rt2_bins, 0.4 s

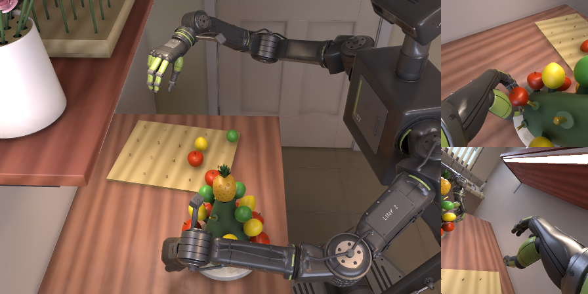R 612 -200 295, 38 43 -82, 53 63 57, 58, tips 15 10 124, 23 83 126, 6 83 126, -10 41 66, -22 39 59. L 590 182 65, -45 -37 -82, -87 40 30, 39, tips 16 -18 125, 24 -74 126, 6 -71 125, -10 -43 56, -22 -42 51. Base. Camera 623 878 1015, -11 -74 -66, -99 17 -2

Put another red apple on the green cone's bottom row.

0 128 128 128 128 128 128 99 128 128 128 128 128 128 128 128 128 128 128 128 128 128 128 130 129 130 128 128 128 115 127 143 129 129 116 129 128 117 129 128 129 129 128 128 128 128 128 128
